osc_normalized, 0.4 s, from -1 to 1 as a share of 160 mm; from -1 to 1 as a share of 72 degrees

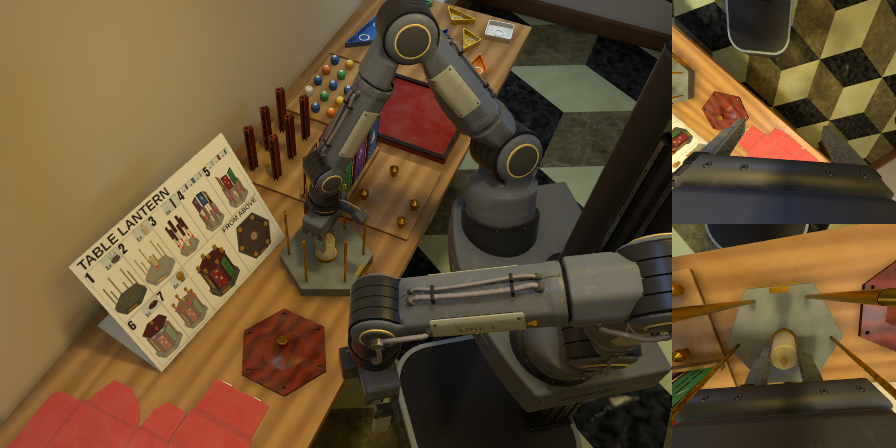R 419 -224 891, -1 0 -100, 66 75 0, 36. L 435 222 1124, 0 0 -100, 0 100 0, 110. Base. Camera 556 573 1987, -12 -60 -79, -98 20 0

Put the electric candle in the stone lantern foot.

[-0.001, 0.000, -0.003, 0.001, -0.001, -0.003, 0.00, 0.000, 0.000, 0.000, 0.000, 0.000, 0.000, -1.00, 0.000, 0.000, 0.000]
